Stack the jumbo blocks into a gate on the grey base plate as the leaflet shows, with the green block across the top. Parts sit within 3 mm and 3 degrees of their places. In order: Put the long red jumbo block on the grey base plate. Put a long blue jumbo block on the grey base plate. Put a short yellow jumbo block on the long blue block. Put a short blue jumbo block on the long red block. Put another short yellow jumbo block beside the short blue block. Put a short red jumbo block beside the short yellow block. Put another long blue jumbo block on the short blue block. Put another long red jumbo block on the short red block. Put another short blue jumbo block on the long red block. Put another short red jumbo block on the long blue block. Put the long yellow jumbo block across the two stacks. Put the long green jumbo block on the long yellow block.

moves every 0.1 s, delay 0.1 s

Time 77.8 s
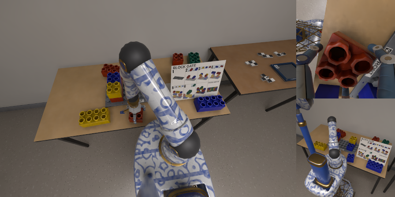C560 R476701333500600500503500600122t500430647i560535647m442534647e490559319 E492560

Rt500503500i497498500m504497500
Rt500503499i497498499m501500500
Rt500503499i501501499m500501500
Rt500503500i501501500m500501500
Rt500504500
hold
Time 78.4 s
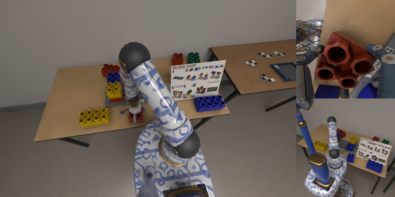C560 R476701333500600500503500600117t500435646i559533646m443533646e489559319 E492560

Rt500503500
Rt500502500
Rt500502500
Rt500500501i496498501m504497501
Rt500505501i488494502m512493501
Rt500511501i481490502m519489501
Rt500513500i480489501m520489500
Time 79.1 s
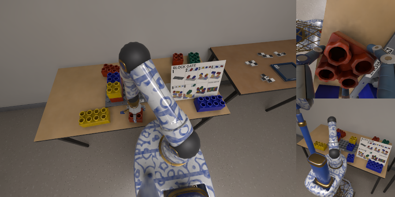C560 R476701333499600500503500600110t500439647i557532647m445531647e490559319 E492560

hold
Rm519491500
hold
R500499500
R501493501i481491501
R503484504
R507472512500499500500
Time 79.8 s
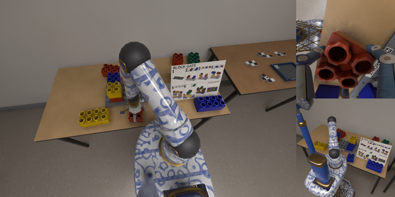C560 R477699334500600500503500600109t500440647i557532647m445531647e491557318 E492560

R512462521500498500500
R517460529500497500500
R521462535500497499500
R522465538500497499500
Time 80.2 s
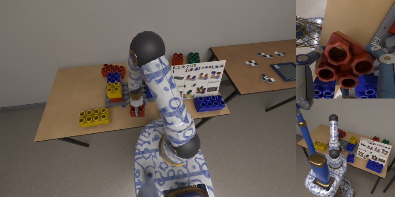C560 R481686341499600500500500600109t500440647i557532647m445531647e501549316 E492560

R522466538500497500500
R524468539500496500500
R525470541500496500500
R525472542500496499500
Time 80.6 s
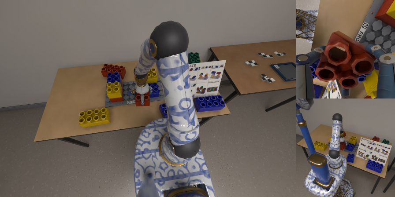C560 R491671359499600500494500600109t500440647i557532647m445531647e516543316 E492560

R525473542500496499500
R525475543500496500500
R525480543501496500500
R522501536501497500500
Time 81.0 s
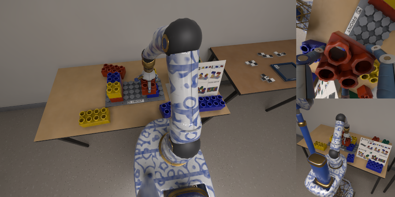C560 R502660377499600500488500599109t500440647i557532647m445531647e523545319 E492560

R516523527500498500500
R509536515500499500500
R503536506
R500527500
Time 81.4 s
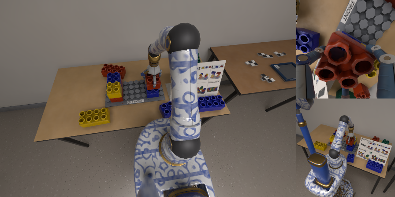C560 R507667387499600499485501599109t500440647i557532647m445531647e524551327 E492560

R499517499
R500507499m520492500
R500502499
hold
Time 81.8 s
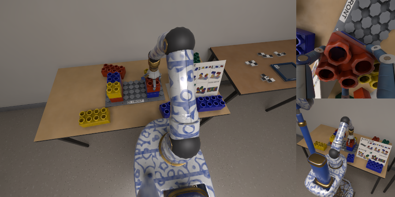C560 R508675387499600500485500599109t500440647i557532647m445531647e523555331 E492560

hold
hold
R500501502
R500503503
R500504504
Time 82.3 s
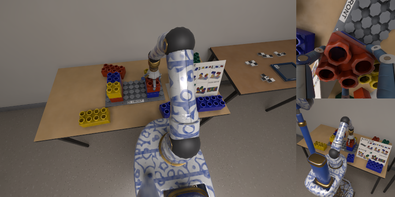C560 R508676387499600500485500599109t500440647i557532647m446531647e523556331 E492560

R500504503
R500505502
R500505501
R500505500
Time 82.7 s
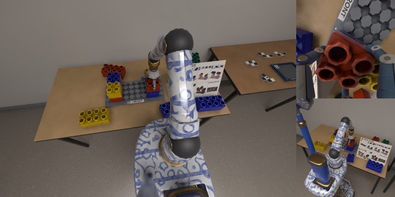C560 R508678388499600500485500599109t500440647i557532647m446531647e523557333 E492560

R500505500i481492500
R500506500
R500506500
R500505500
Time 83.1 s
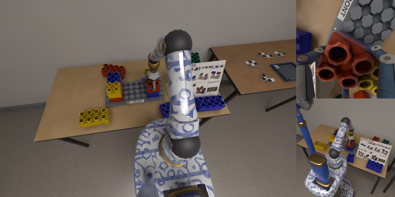C560 R508680389499600500485500599109t500440647i557532647m446531647e523559334 E492560

R500505500
R500505500
R500503500
R500501500
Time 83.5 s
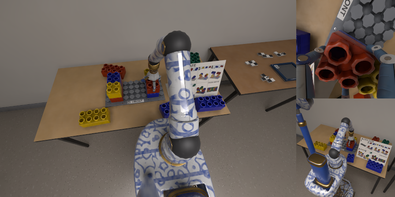C560 R508683389499600500485500599109t500440647i557532647m446531647e523560335 E492560

R500500500
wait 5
R500501500t500506500i488495501m512495501
R500502500t500501500i498499500m502499500
Rt500499500i501500500m499500500
Rt500499500i501501500m499501500
Rt500498500i501501500m499501500
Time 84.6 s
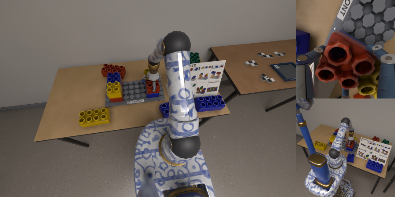C560 R508683389499600500485500599113t500439647i559533647m444531647e522560335 E492560

Rt500498500i502502500m498502500
Rt500490500i506504500m494504500
Rt500486500i511507500m489507500
Rt500483499i514509497m486508499
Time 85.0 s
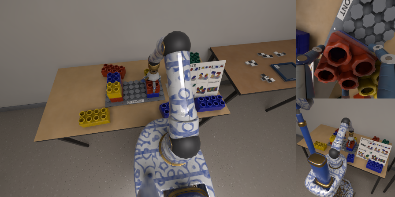C560 R508683389499600500485500599123t500433647i563536647m440534647e523561335 E492560

Rt500483496i515509494m485509496
Rt500485495i512507493m487507494
R500496500t500489495i507504495m492505495
R500488500t500493496i502501498
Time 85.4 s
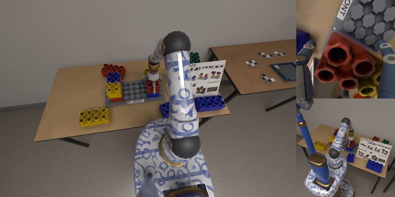C560 R508683389499600500485500599142t500412643i579545641m423544643e523561335 E492560

R501475499t500496498
R501460499t500499499
R504450497
R508446494
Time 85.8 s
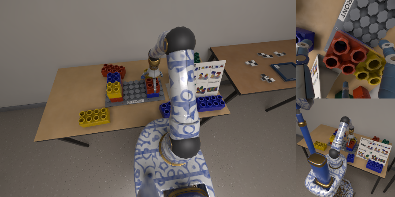C560 R508668388499600501485499599142t500408640i580546640m421546641e524552328 E492560

R514447490
R520449487
R528458482499501499500
R538475476
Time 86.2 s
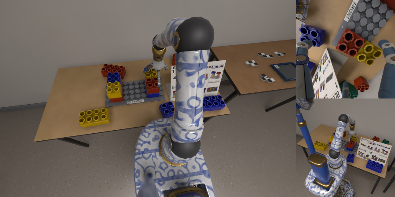C560 R514649384499600501485499599142t500408640i580546640m421546641e528543318 E492560

R546492473
R549505473
R550513475499501500500
R550517477
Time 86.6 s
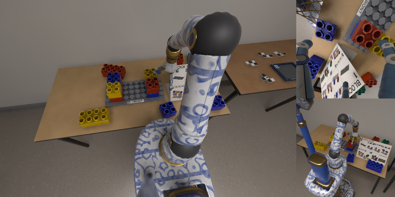C560 R536648372499600501486499599142t500408640i580546640m421546641e536536307 E492560

R550519480
R551520482
R551519484
R552519486
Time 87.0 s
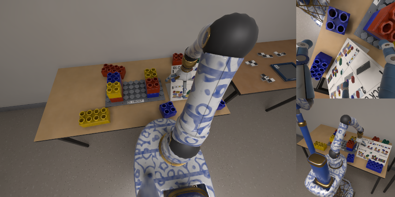C560 R557656365499600501487499599142t500408640i580546640m421546641e544537307 E492560

R553519488500501499500
R553519491
R553519492
R553519495
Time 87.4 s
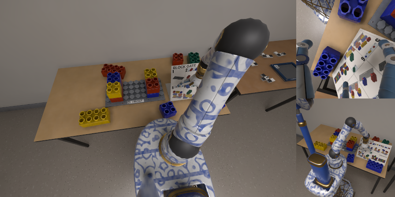C560 R577663361499600500488500599142t500408640i580546640m421546641e552540310 E492560

R554519497
R554519499500501500500
R554519501
R554519503501501499500
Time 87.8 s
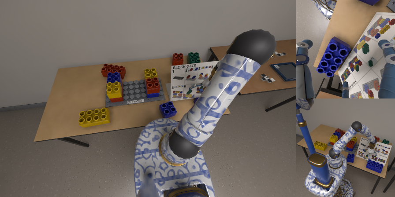C560 R602672360499600500488500599142t500408640i580546640m421546641e569551315 E492560

R548520505
R540520505
R528518504
R517514503
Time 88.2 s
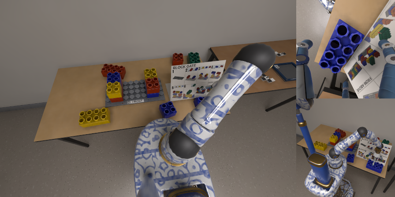C560 R618679362499600501489499599142t500408640i580546640m421546641e578559317 E492560

R508509502
R503504501
hold
hold
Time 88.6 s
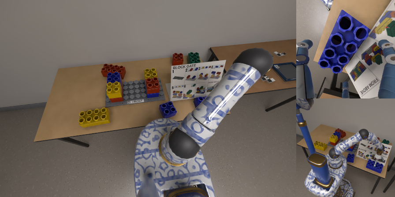C560 R621683362500600501489499599142t500408640i580546640m421546641e581564319 E492560

hold
hold
R500508501t500505503i497499502m504497503
R500517502
R501525502t500505503i497499502
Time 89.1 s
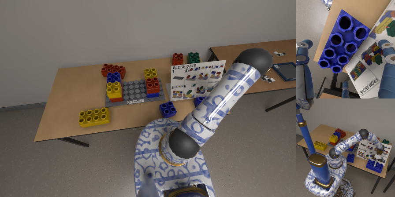C560 R621685363500600501489499599142t500410642i579545641m422545642e582566320 E492560

R501528501t500503502i497498502m504498503
R500527500i498498502m504498502
R499523500t500502501i498498502m504498502
R499517500t500503502i498499502m505498502
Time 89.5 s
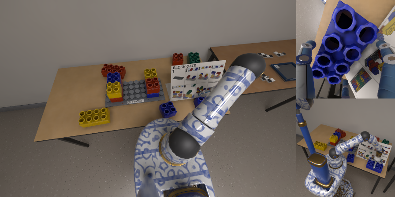C560 R621696363500600501489499599142t500414644i576543643m427542645e585573323 E492560

R500511500t500503502i497498503m503499502
R500505500t500503502i496498503m505497501
Rt500504501i494497502m505497500
Rt500500499i493496501
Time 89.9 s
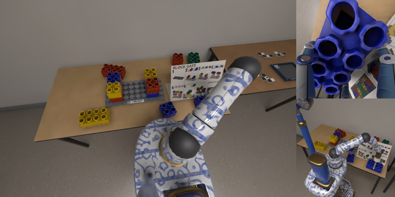C560 R621700363500600501489499599142t500417646i573542646m432540647e586575323 E492560

R500500500t500499499m504498500
Ri497498499m504497500
Ri497498500m504497500
Ri496498500m504498500
Ri496498500m504498500
Ri496498500m499500500
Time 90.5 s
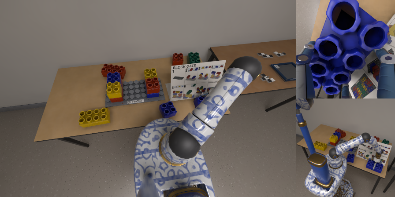C560 R621700363500600501489499599135t500416646i563536647m439535647e586575323 E492560

Ri496498500
Ri496497500
Ri496497500
Ri496497500
R500500500499500500500i496497500
Ri495497500
Ri495497500
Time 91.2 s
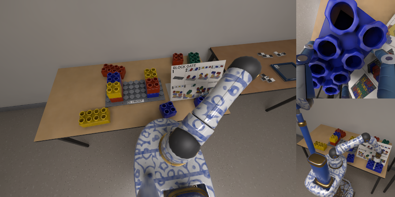C560 R621700363500600500489500599133t500416645i558534646m438536647e585576324 E492560

Ri495496500
Ri495496501
Rt500504502i498498501m501500501
Rt500513504i492494502m509495502
Rt500518505i485490501m516491503
R500500500t500520505i479486500m520489502
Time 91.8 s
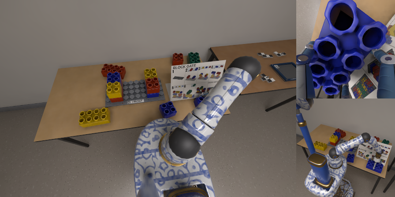C560 R621700363500600500489500599125t500420646i554534647m442535648e585576324 E492560

Ri480484499m516489501
Ri484483499m512488500
Rt500517503m508488500
Ri487482500
hold
R500499500i488481500m507488501
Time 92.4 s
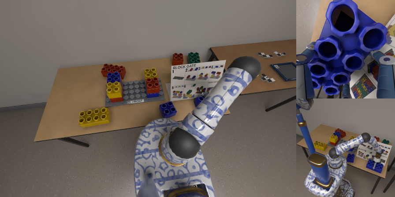C560 R621700363500600500489500599119t500420646i549534647m448534648e585576324 E492560

R498493500
R495485499
R484475499i489480499m506488501
R473468500
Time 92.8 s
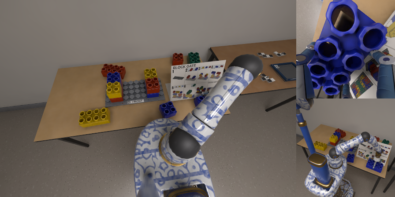C560 R618695363500600501489499599119t500420645i549534647m447534648e583570323 E492560

R461468500
R455472498
R452475498t501518505i490480499m505488501
R451476499
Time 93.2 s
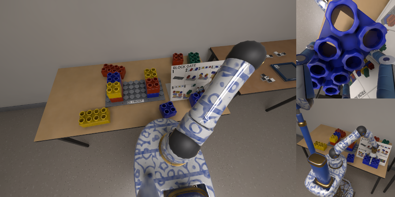C560 R604684362500600501489499599119t500420645i549533647m447534648e574560321 E492560

R451477499500499501500
R451477499t501519505i491480499m503489500
R451477499
R450477499
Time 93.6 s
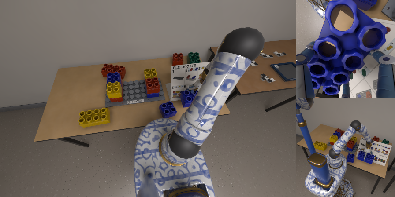C560 R583675362500600501488499599119t500419645i549533647m447533649e561548318 E492560

R450478498499499500500
R451478499t501519505m502488500
R451478499
R451479499
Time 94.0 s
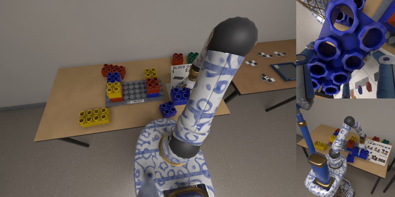C560 R560664361501600501488499599119t500419645i549533647m447533648e545539310 E492560

R451479499499499501500
R452479499t501520505i491481499m501488500
R458482499t501520505
R466485499t501520505m501487500
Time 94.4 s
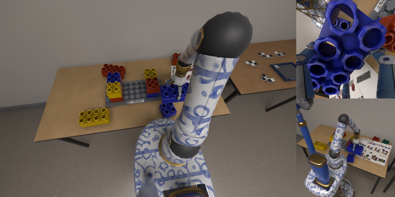C560 R542657360500600501487499599119t500419645i549533647m447533648e538535305 E492560

R477489500t501520505
R486493500t501520505
R493497500t501520505
Rt501520505
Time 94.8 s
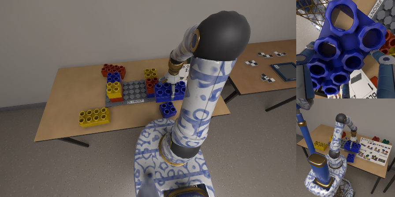C560 R533653360500600500487500599119t500419645i549533647m447532648e533533302 E492560

R500499500t501520505
Rt501520505
Rt502520505
Rt502520505
Rt502520505 B502502500
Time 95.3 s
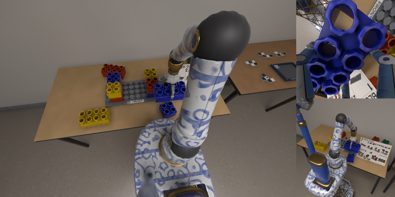C560 R533653360500600500487500599119t500419645i549533647m447532648e533533301 E492560

Rt502520505 B506509500
Rt502520505 B513518500
Rt502520505m501488500 B521528500
Rt502520505 B527536500
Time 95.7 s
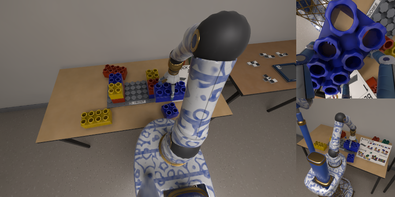C560 R533653360500600500487499599119t500419645i549533647m447532648e535533301 E492560

Rt502520505 B532543499
Rt502520505 B537549499
Rt502520505 B540552500
Rt502521505 B540554500
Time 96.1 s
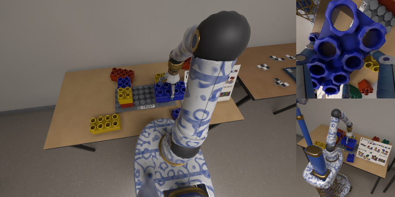C560 R533653360500600500487500599119t500419645i549533647m446532648e536533300 E492560

Rt502521505 B540554500
Rt502521505 B539552499
Rt502521505 B536548500
Rt502521505m500488500 B531541500
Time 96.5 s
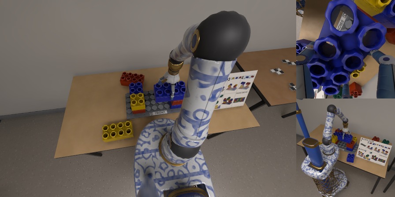C560 R533653360500600500487500599119t500419645i549533647m446533648e536533300 E492560

Rt502521505 B525534500
Rt502521505 B519525500
Rt502521505 B512516500
Rt502521505i491481499
